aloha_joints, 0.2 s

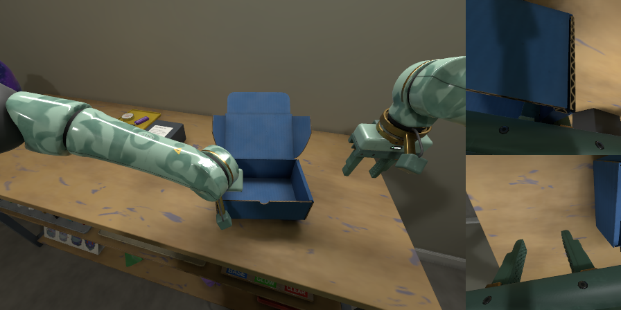R joints 107 61 -82 113 125 -114 95, 517 -294 146, 18 -1 -98, 10 100 0, 50. L joints 117 16 -115 112 80 -85 130, 551 33 60, 58 -1 -81, 2 100 0, 9. Torso joints 211. Base. Head 0 40. Camera 209 0 453, 76 0 -64, 0 -100 0
[2.037, 0.277, -1.999, 1.948, 1.405, -1.478, 2.270, 0.08, 1.873, 1.059, -1.432, 1.973, 2.176, -1.998, 1.665, 0.45, 0.211, 0.000, 0.000, 0.000, 0.000, 0.700]

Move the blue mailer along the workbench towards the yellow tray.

[2.036, 0.281, -1.998, 1.951, 1.400, -1.475, 2.270, 0.06, 1.874, 1.056, -1.434, 1.972, 2.176, -1.999, 1.667, 0.45, 0.211, 0.008, 0.051, -0.062, -0.002, 0.700]
